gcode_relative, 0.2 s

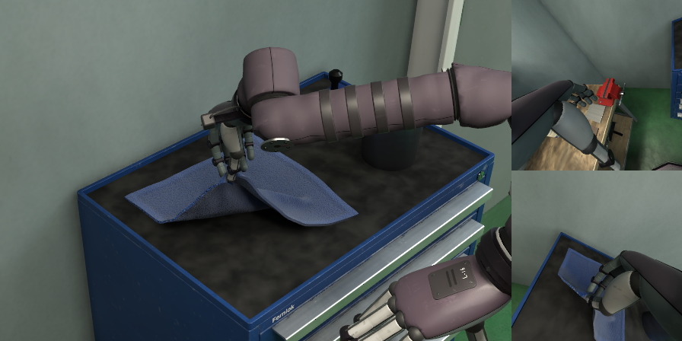R 626 -597 1108, -1 0 -100, 47 -88 -1, 0, tips 16 33 140, 22 49 141, 3 47 141, -13 42 136, -27 45 121. L 411 -51 1264, 0 0 -100, -100 0 0, 114, tips 15 24 137, 21 -109 141, 4 -109 141, -13 -110 136, -28 -111 118. Camera 584 534 1916, 0 -81 -58, -100 -1 2

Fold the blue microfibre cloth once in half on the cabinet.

T1 G91 G1 X9.4 Y-16.7 Z15.7 A-0.1 B-0.4 C4.9 S0.0
T2 G91 G1 X0.3 Y-0.1 Z-0.1
